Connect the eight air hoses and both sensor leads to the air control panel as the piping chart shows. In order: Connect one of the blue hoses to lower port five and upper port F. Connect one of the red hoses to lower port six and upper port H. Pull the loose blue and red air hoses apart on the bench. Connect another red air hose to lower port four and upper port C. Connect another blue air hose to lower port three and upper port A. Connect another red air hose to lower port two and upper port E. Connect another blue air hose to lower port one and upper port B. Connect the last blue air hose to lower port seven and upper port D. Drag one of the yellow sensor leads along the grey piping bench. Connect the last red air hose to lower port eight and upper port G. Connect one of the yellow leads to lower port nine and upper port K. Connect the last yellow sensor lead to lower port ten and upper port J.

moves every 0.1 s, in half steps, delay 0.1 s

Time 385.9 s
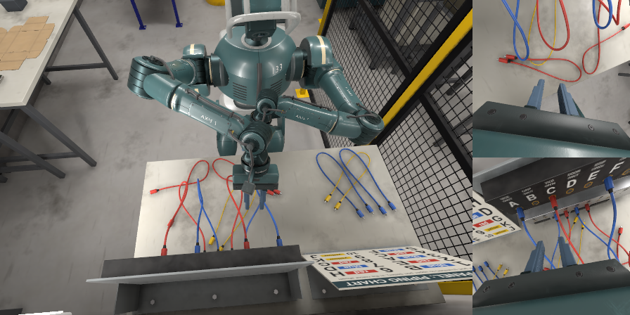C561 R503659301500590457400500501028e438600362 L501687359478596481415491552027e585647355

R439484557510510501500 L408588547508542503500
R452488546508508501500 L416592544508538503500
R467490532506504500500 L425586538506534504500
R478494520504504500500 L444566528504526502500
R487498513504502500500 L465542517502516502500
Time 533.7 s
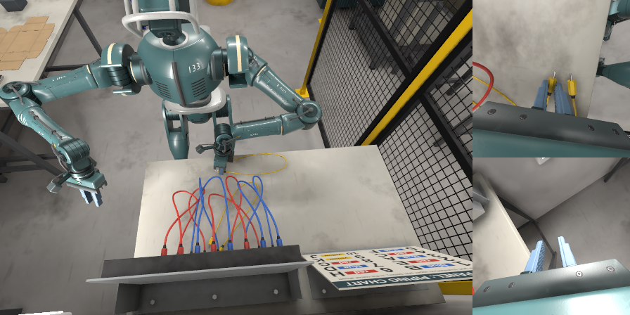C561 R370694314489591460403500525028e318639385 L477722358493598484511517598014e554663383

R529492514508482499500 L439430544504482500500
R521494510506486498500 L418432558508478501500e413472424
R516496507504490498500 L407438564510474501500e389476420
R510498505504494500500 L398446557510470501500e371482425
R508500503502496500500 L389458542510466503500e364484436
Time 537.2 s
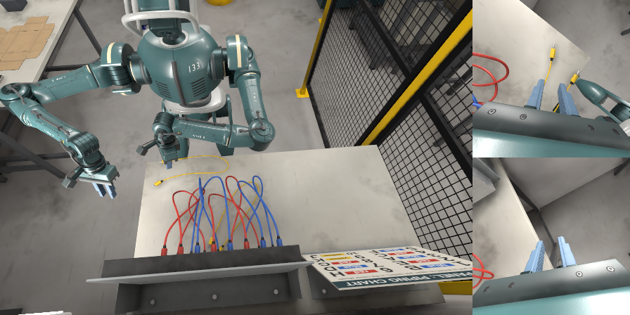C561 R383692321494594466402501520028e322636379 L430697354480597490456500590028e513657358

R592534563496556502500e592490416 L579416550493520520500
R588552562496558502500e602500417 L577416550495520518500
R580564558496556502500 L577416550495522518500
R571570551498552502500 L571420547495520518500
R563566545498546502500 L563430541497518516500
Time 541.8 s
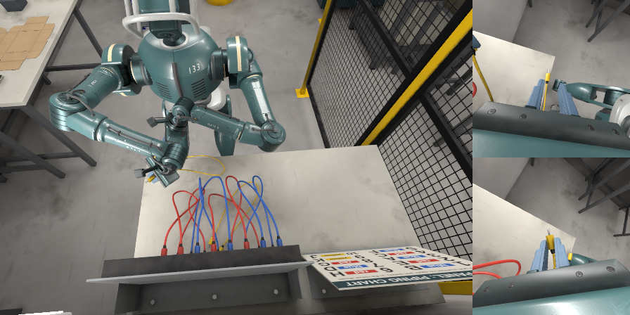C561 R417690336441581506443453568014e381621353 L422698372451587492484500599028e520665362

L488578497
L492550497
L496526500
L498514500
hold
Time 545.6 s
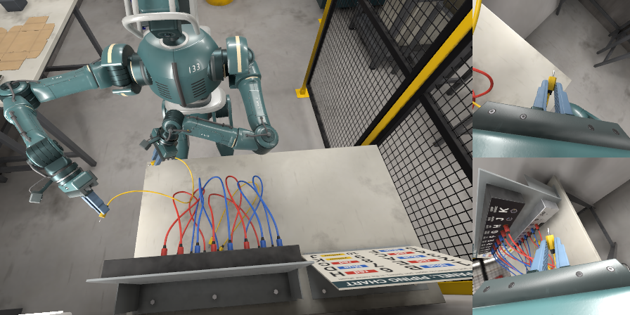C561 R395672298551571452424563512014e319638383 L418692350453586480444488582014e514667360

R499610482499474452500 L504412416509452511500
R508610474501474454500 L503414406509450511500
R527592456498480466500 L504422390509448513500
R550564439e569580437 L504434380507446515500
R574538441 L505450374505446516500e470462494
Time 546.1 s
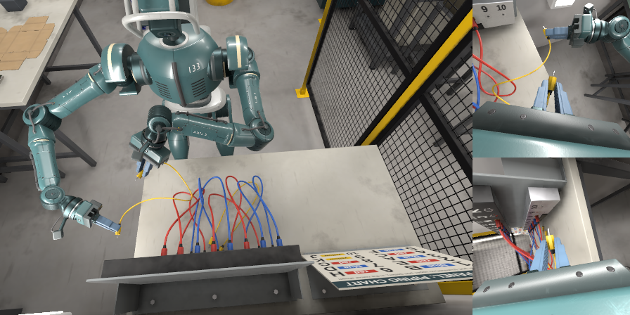C561 R396699291585542467455589497014e323662379 L418670327457584467416475548014e508655357

R585524458 L505464368503446514500
R590510474 L504476364501448514500
R591506484 L503486366499448514500
R589504486500500500500 L504506384497458512500
R587504488 L504532410497474508500
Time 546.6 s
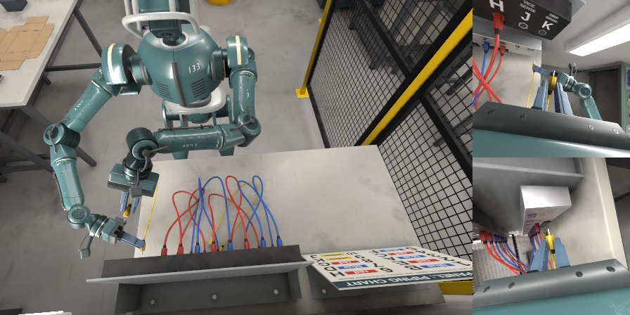C561 R417706281585541467456590497014e338670366 L420661293466580450407463503014e496647356

R573502489 L504546440498488504500
R555502492 L502544466
R532500496 L501532484
R518500499 L501518492498500500500
L500508496
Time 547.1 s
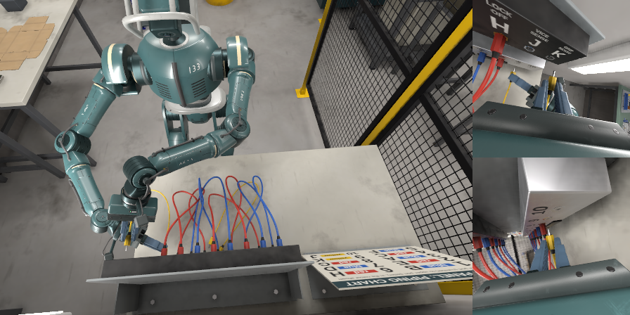C561 R434706279586541468456590497014e348671360 L421669278470578446409459492014e490649356

hold
L500502500
R500500500
hold
hold
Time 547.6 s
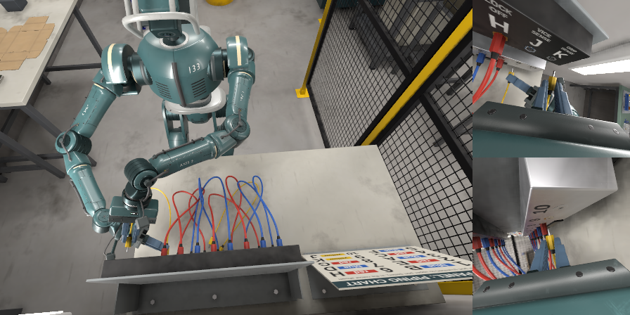C561 R435706278586540468456590497014e349671360 L421670278470578445409459492014e490650356

hold
hold
hold
hold
hold
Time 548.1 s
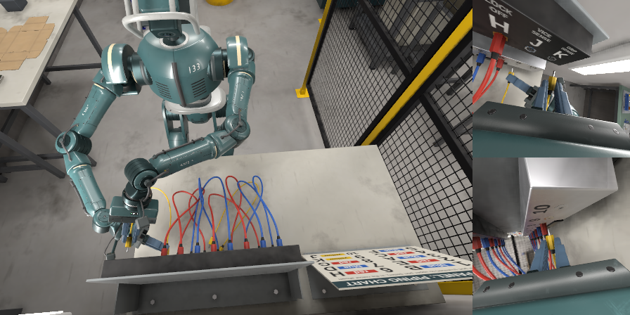C561 R435706278586540468456590497014e349671360 L421670278470578445409459492014e490650356

R491504489 L509504489
R483506481498502500500 L518506477500498500500
R487506481 L516506475
R497502486 L505502482
R501498486e513494491 L501500486
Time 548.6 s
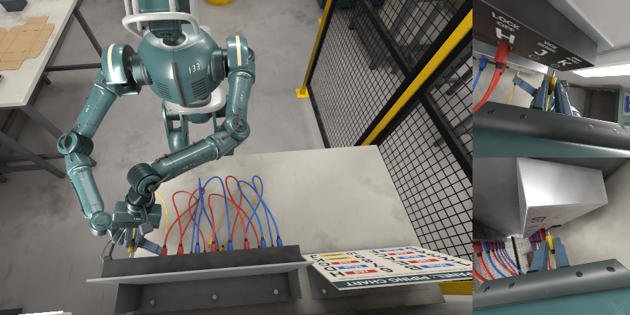C561 R432707276585540467456590497014e350672360 L424671274470578445409459491014e489650356

R501498482e515490491 L501500484
R500498476498504500500 L504498476498498498500
R500500470496506500500 L506498472496496498500
R498498468496508500500 L508498472496494500500
R496498470496510500500 L508498474494494500500
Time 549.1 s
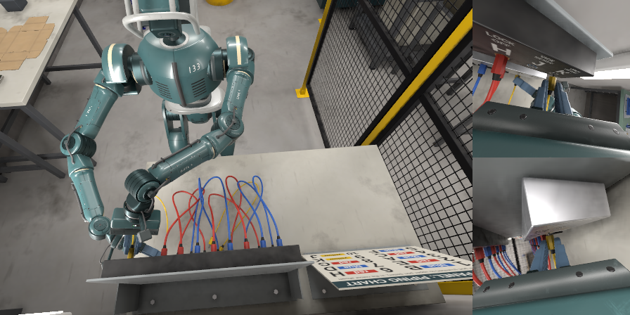C561 R433707272585540466456590496014e354672358 L424671270471578445409460491014e484648357

R496496474 L508500474
R494496475496508502500 L508502478
R494496474496508506500 L507502480496496494500
R494496474495510508500 L509502481497496490500
R494496472494510502500 L510502479494496498500
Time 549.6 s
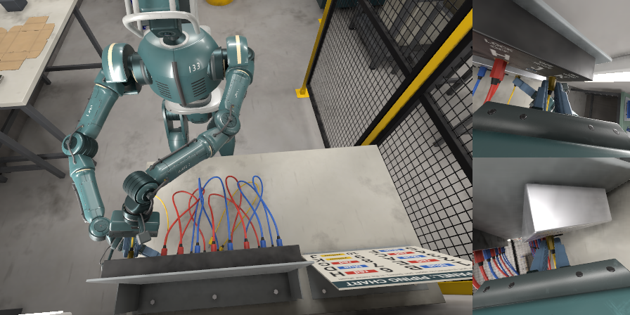C561 R433707271584542465454589496014e356671357 L424671269473578444408461489014e481646358

R494496470495508492500 L510502479493498508500
hold
hold
hold
hold
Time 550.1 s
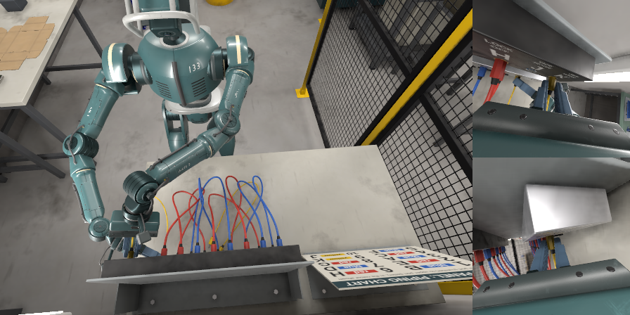C561 R433707271585540465456590496014e356672357 L424671269472578443409460490014e482647357

R494496470
R494496472 L510500479
R497498486498506500500 L505500490498498500500
R498500502500502500500 L500500504500500500500
R500502506500500500500 L500500506e514498497
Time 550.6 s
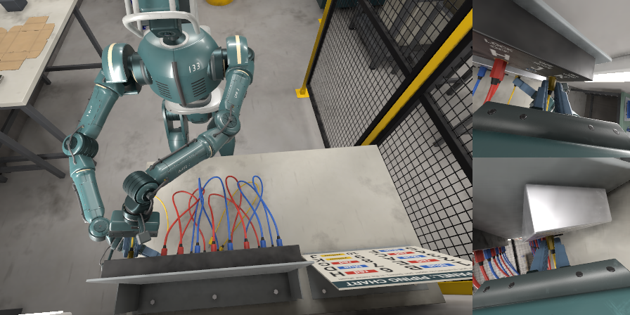C561 R433707271585541465455589496014e356672357 L424671269473578444409460490014e483647357

L500500506
hold
hold
R500502504500498500514 L500500506502500500514
hold
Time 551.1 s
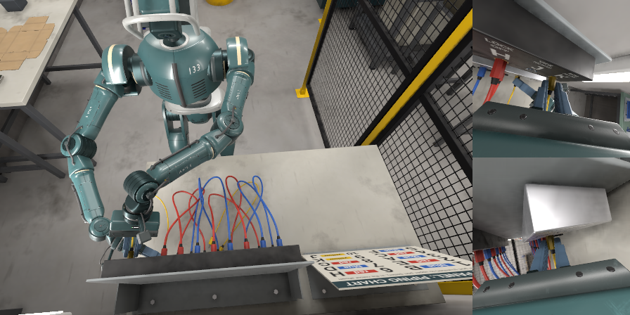C561 R433707271585540465456590496014e354672357 L424671269472577443409460490014e485647357

R500498502
hold
R492496505 L502494504
R473488518 L505484518
R444486524 L514472533
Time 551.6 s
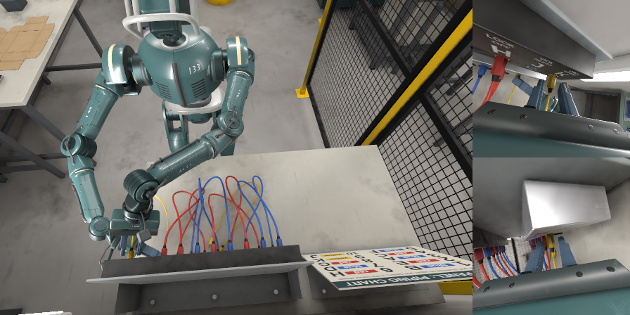C561 R432707272585540466456590495028e353672358 L424671270472578444409460490028e485647357

R415490518e442488528 L529466550502502496500
R395496507502500500500 L546468561507502492500
R388498500 L563476569509502487500
R393490509500498506500 L575484571511502483500
R406464529499498520500 L581484572511502483500
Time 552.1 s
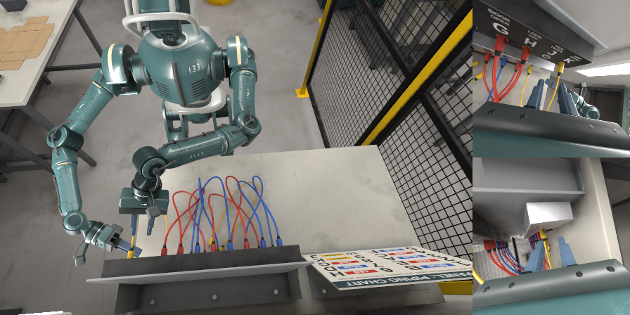C561 R410705275585541465455589496028e340670365 L433663283476581446407465489028e500647356

R428434553500496532500 L583484572511502483500
R455416573499496542500e428406549 L583484574513502483500e567486515
R478412587499494546500e442402548 L581486572513502481500e561484516
R493414594498494550500 L581486572513502481500e559480518
R509424601500492552500 L581484574513502481500e564466525
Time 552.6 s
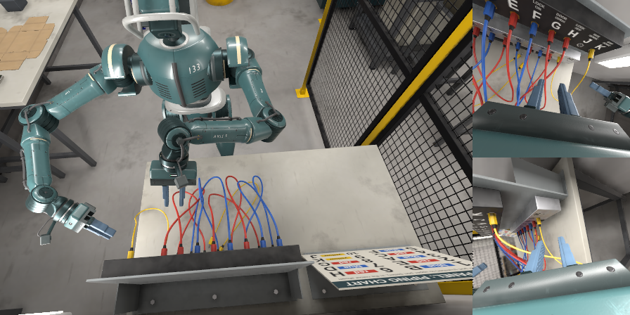C561 R394688289570563467432573493028e323652376 L454659302488588455403481488028e518645359

R529440606500492554500 L581484572511502481500e574446535
R548456610498494554500 L576486565511502483500e565438539
R563474609496494552500 L560490554511500487500e553446538
R571484603496494550500 L543492539509500491500e536462529
R573490599499494548500 L528496524507502492500e523474520
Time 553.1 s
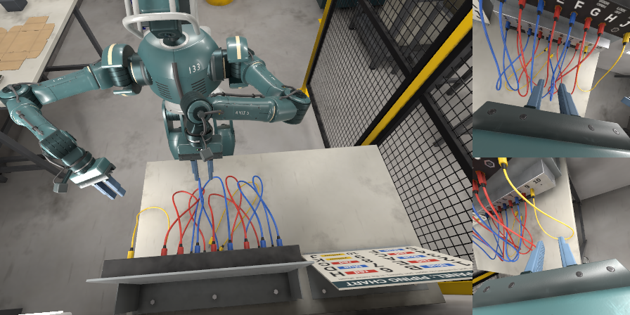C561 R402674317536587468407534487028e322636380 L473655320501593463401496489028e535633367

R566490589499494542500 L517498513e513482513
R549494570498496534500 L509498509502500498500e507484511
R531496546498496522500 Le505486508
R515498521
L500500500
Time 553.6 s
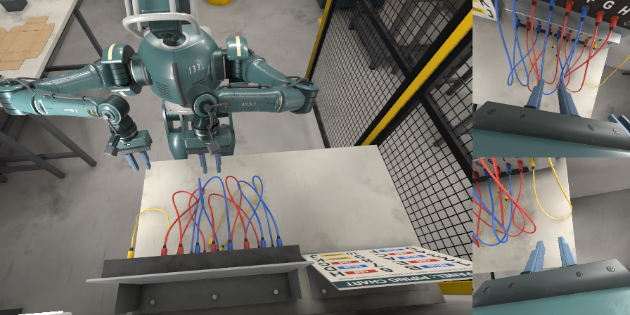C561 R416672337506594466401500483028e338622369 L477654324503594466401500489028e538628371

hold
hold
hold
hold
R502500500
hold
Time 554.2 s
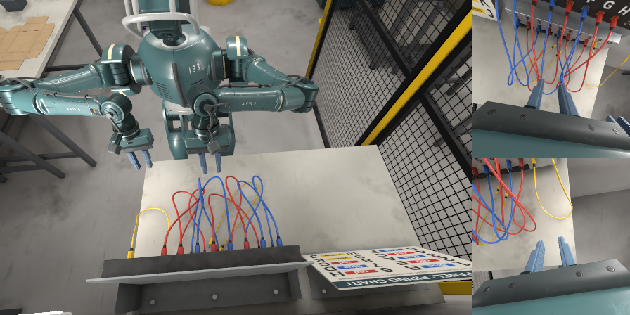C561 R416672337506594466402500482028e338621368 L477654324503594466401500489028e539628371

hold
hold
B500501500
B500504500
B501508500
B502513500
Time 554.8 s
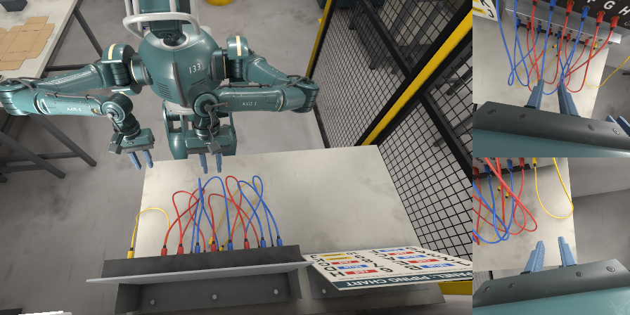C561 R417672337506594466402500482028e339621368 L478654324504594466401500489028e539628371

B503518500
B503522500
B503526500
B503529500
B504532500
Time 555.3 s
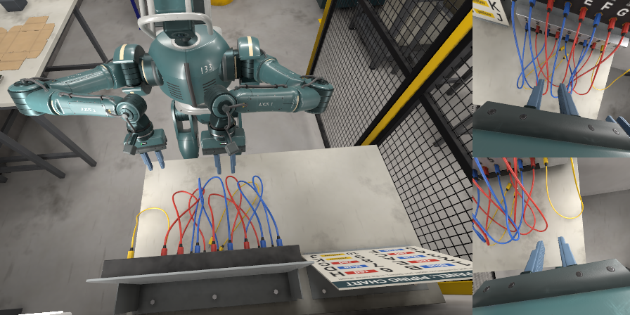C561 R428672337506594466402500482028e349621367 L489654323504594466401500489028e549628371

B504534500
B505536499
B505538499
B505539500
B505539500
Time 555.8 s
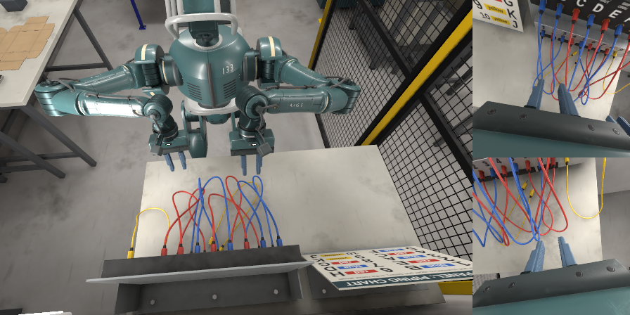C561 R447672336506594466402500483028e367621367 L508654322503594466401500489028e567628370

B505539500
B505538500
B504537500
B504535500
B504532500
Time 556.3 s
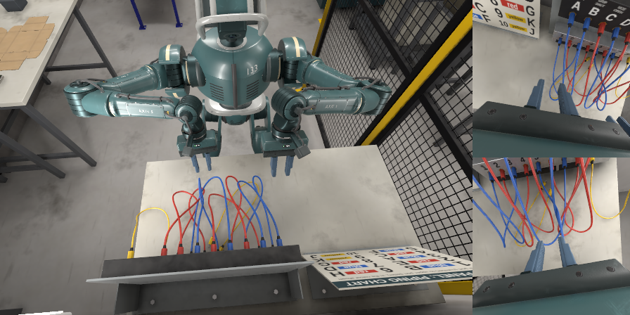C561 R467672334506594466402500483028e387621365 L528654321503594466401500489028e587628368

B504529500
B503525500
B503522500
B502518500
B502514499
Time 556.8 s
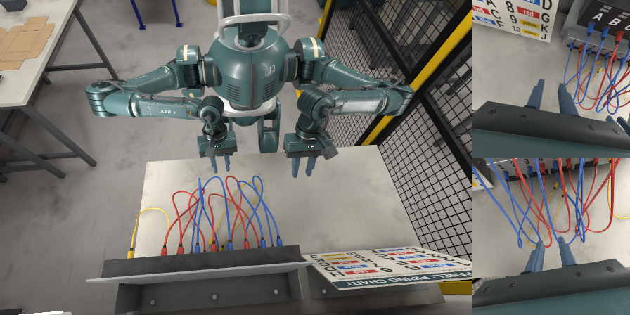C561 R481672334506594466402500483028e402621365 L542654320503594466401500489028e602628368

B501509500
hold
hold
hold
hold
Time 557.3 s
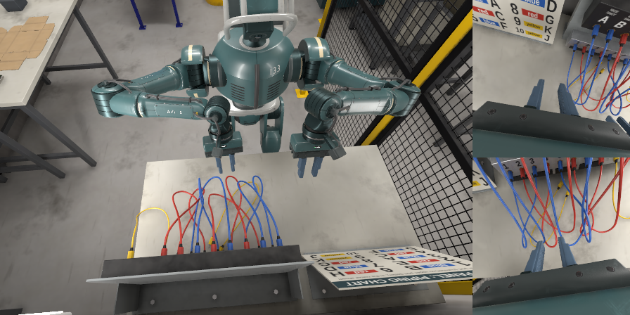C561 R484672334506594466402500483028e406621364 L545654320503594466401500489028e606628367

hold
R511510521498494500500 L538500503
R523524544496490500500 L576498503
R539538567494482500500 L606498505
R549552576494478498500 L614498506
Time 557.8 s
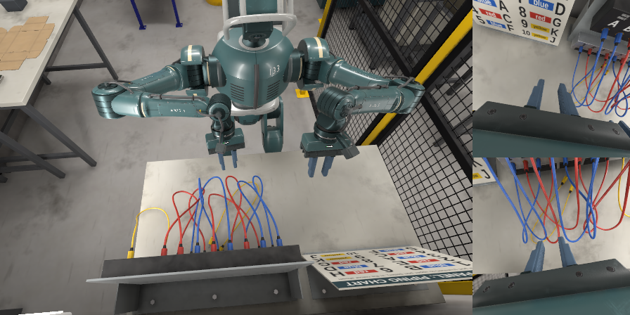C561 R487675339508593465402500478028e407621364 L555654321503594466401500489028e612629371

R553572568492474497500 L618498506500500498500
R557588548492472497500e557526456 L620500506e561516570
R559600520492472495500e555544456 L622500504
R554604496494472496500e547560461 L618498506498498500500
R547600483494476496500e536566468 L606498505
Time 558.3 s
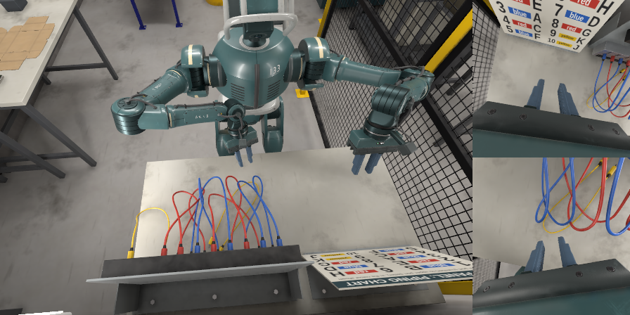C561 R502696351519590461411500455028e419627354 L586654323503594466401499489028e629634388

R538586479494480498500 L590498504500500498500
R527560484496486498500 L566500503
R517536489498490498500 L540500503
R507520492 L520498501
R502510494498498500500 L510498501
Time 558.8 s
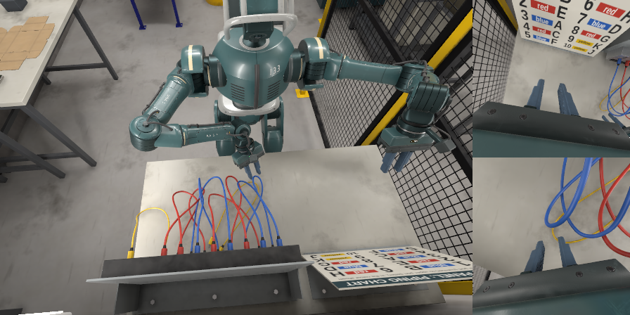C561 R510713348527589462418500443028e426640349 L604654325503594466401500489028e635638398

R502504498
L502500500
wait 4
R498500500
hold
R498500500
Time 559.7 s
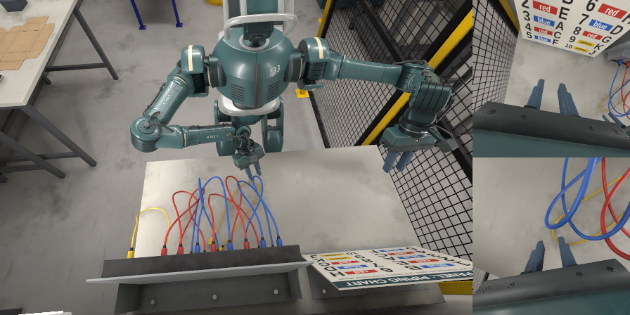C561 R510714347527588461418500443028e426641349 L605654325503594466401500489028e635638399

hold
hold
R503514490
R507526482
R509534481
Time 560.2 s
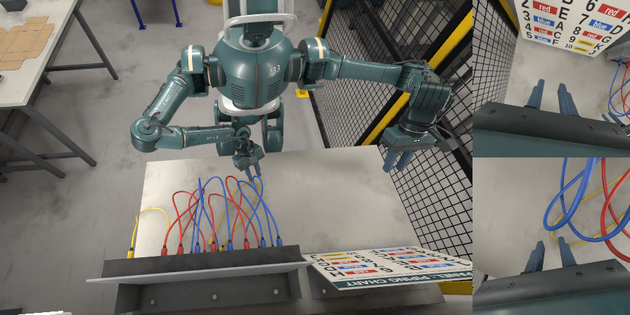C561 R510716346527588461418500443028e426642349 L605654325503594466401500489028e635638399

R509534481500500498500
R509532485e508518497
R507526488e510510497
R505514492
hold
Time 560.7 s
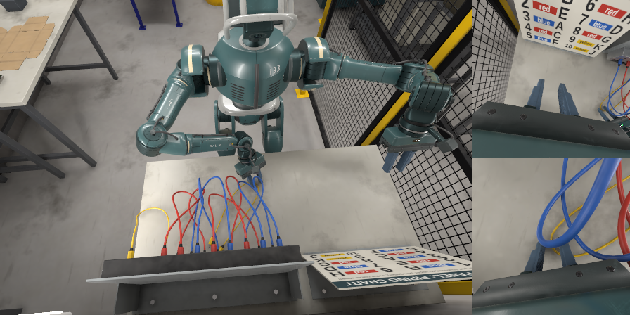C561 R512723343527588462418500443028e428647348 L605653325503594466401500489028e635638399

R502508496500500500472
hold
R502508496
hold
hold
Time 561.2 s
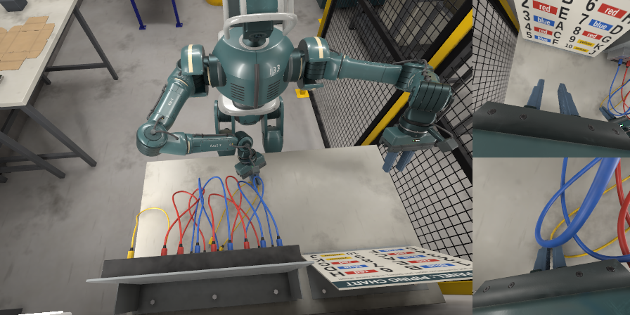C561 R512723342527588461418500443004e429647348 L605654325503594466401500489028e635638399

hold
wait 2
R503500512
R506492530500498500500
R518482551500492500500
R534474560500482500500
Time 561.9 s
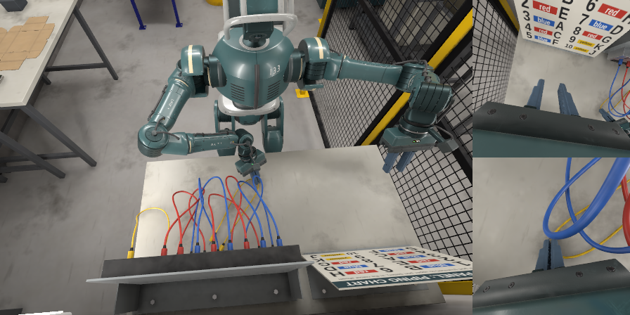C561 R513722346527588462419500442003e429647347 L605654325503594466401500489028e635638399

R560478560500468500500e553484488
R584482554500458500500e571480487
R597482549500452500500
R601480547500450500500
R604476537500452498500
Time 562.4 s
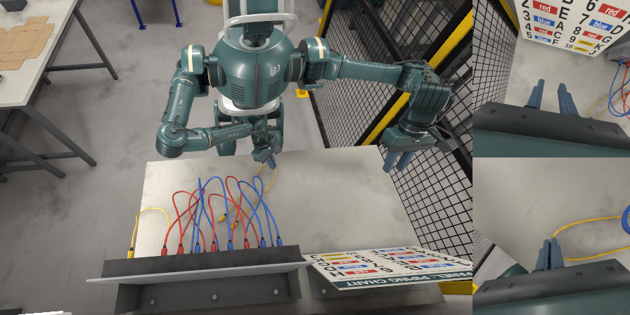C561 R532717361538588473442500418003e445644345 L605654325503594466401500489028e635638399

R608474528500458498500
R611470514500464498500e580478510
R614466504500468500500e579478513
R615462494500470500500
R613460492500470498500
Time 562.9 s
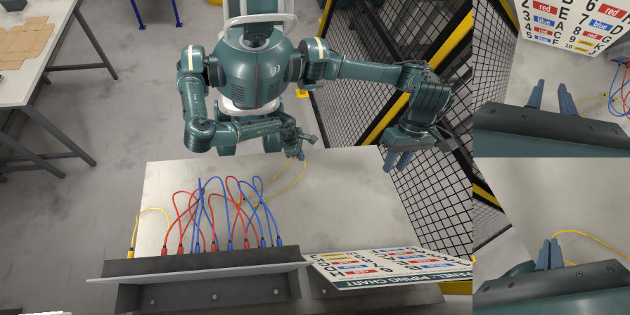C561 R561709366545588488474500404003e466639346 L605654325503594466401500489028e635638399

R607454485500468498500
R598444477498466498500
R573428461494470496500
R542414445490476493500
R505408434487484491500
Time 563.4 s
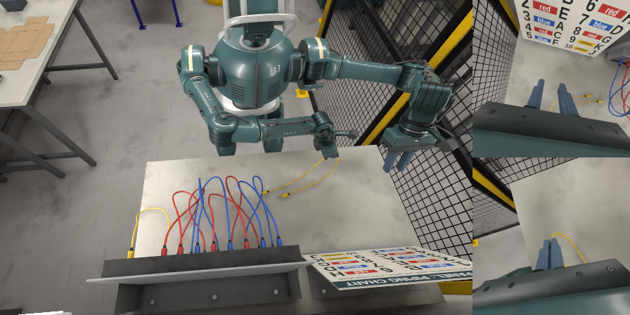C561 R585694360548588500501499400002e483640352 L605654325503594466401500489028e635638399

R479408430487490489500e459462489
R463410429489492489500
R457412429489492491500
R455412431489492491500
R455412431489492491500
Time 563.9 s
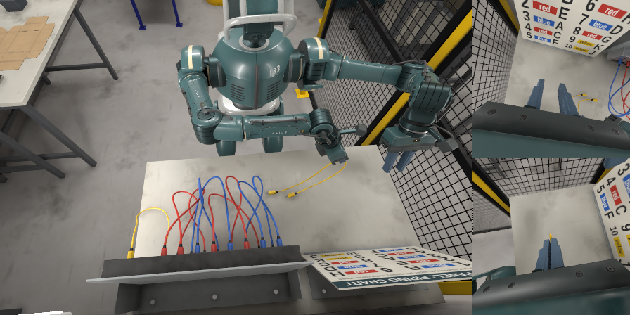C561 R578670342556583495510487401002e473633349 L605654325503594466401500489028e635638399

R455414433491494489500
R456418435491494489500e458476497
R460426439491494491500e468476500
R467434450492494493500e480484501
R475452462494496496500
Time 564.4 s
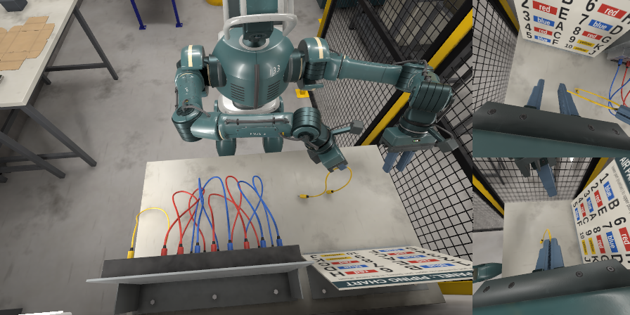C561 R567649325563577492515478404002e462627348 L605654325503594466401500489028e635638399

R482464471496498496500
R491480485
hold
R500500500498500500500
hold
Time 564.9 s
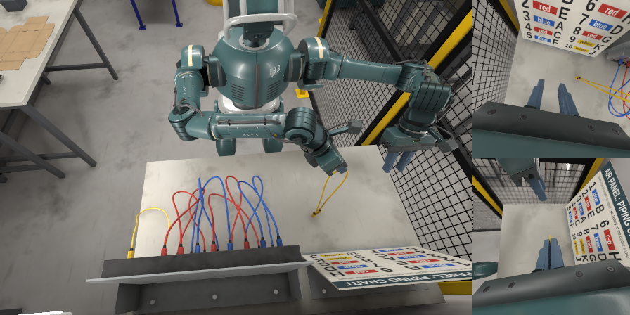C561 R563642320565575492516476404002e460626348 L605654325503594466401500489028e635638399

R500500500
hold
hold
hold
hold
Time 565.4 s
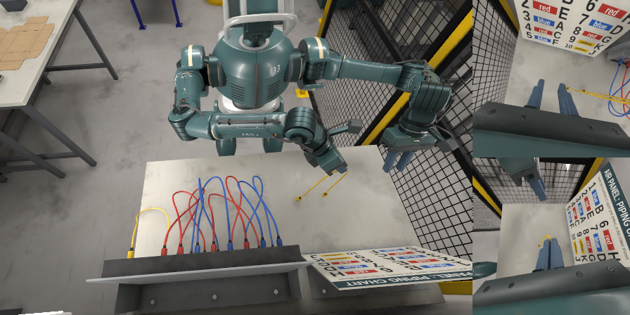C561 R563642320565575491516475404002e460626348 L605654325503594466401500489028e635638399

hold
hold
hold
hold
hold
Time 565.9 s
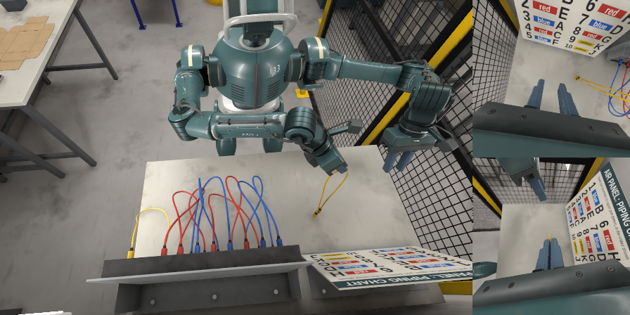C561 R563643320565575491516475404002e460626348 L605654325503594466401500489028e635638399

hold
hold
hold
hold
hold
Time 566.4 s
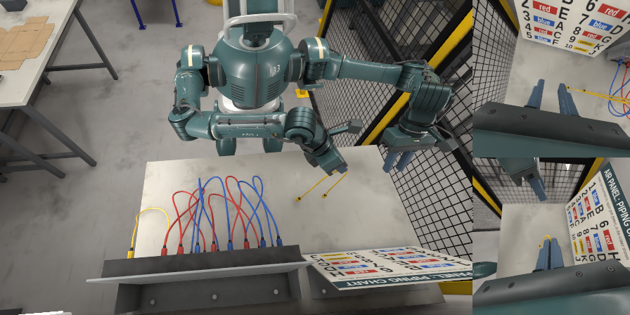C561 R563643320565575491516475404002e460626348 L605654325503594466401500489028e635638399

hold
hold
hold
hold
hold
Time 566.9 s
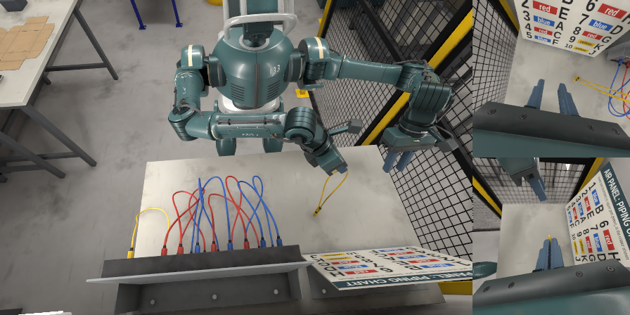C561 R563643320565575491516475404002e460626348 L605654325503594466401500489028e635638399

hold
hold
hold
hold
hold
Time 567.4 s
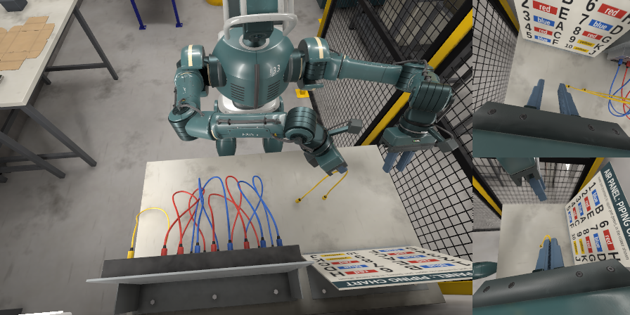C561 R563643320565575491516475404002e460626348 L605654325503594466401500489028e635638399

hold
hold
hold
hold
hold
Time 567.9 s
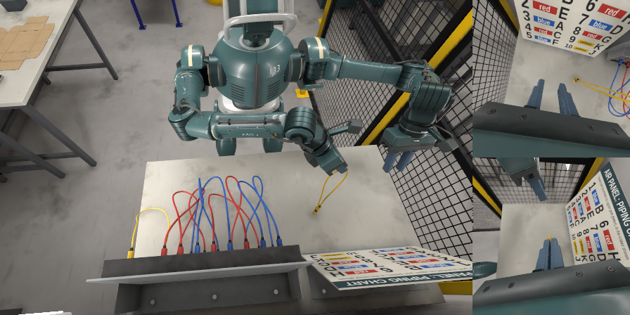C561 R563643320565575491516475404002e460626348 L605654325503594466401500489028e635638399

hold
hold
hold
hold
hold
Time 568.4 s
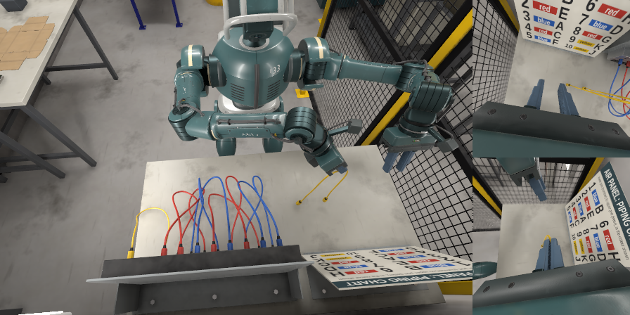C561 R563643320565575491516475404002e460626348 L605654325503594466401500489028e635638399

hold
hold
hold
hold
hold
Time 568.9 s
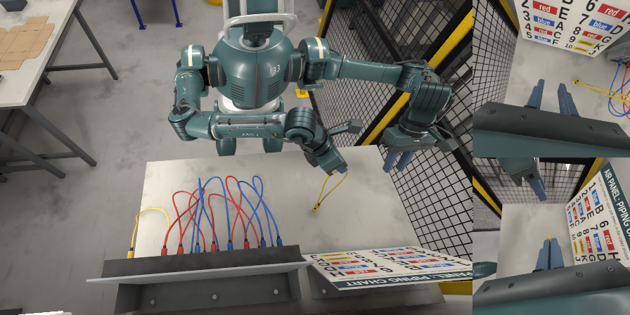C561 R563643320565575491516475404002e460626348 L605654325503594466401500489028e635638399

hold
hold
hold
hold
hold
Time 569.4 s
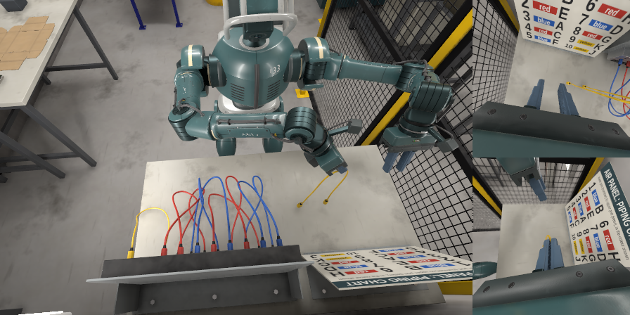C561 R563643320565575491516475404002e460626348 L605654325503594466401500489028e635638399

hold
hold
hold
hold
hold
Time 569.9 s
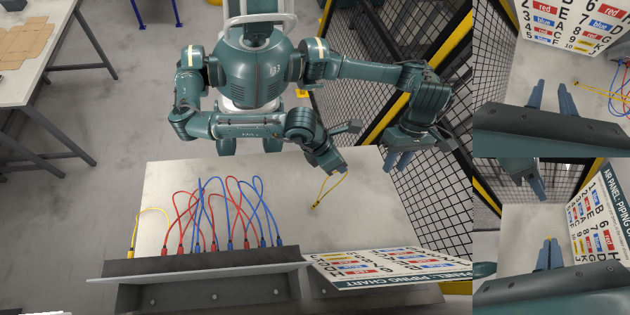C561 R563643320565575491516475404002e460626348 L605654325503594466401500489028e635638399

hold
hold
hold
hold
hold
